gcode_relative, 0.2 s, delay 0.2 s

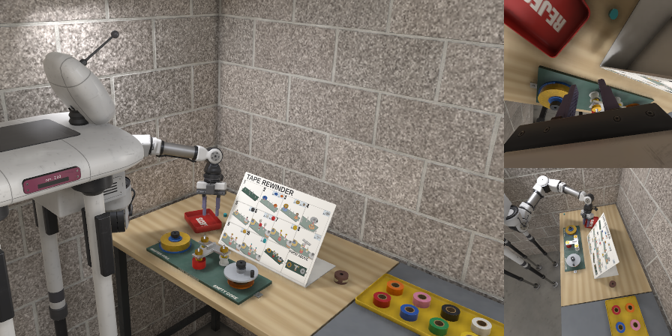R 725 80 117, -22 -19 -96, 62 -78 1, 38. Base. Camera -472 -1221 996, 69 63 -36, 68 -73 3

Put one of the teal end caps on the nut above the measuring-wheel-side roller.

G91 G1 X19.8 Y-3.2 Z-8.8 A-1.0 B0.5 C19.2 S38.3
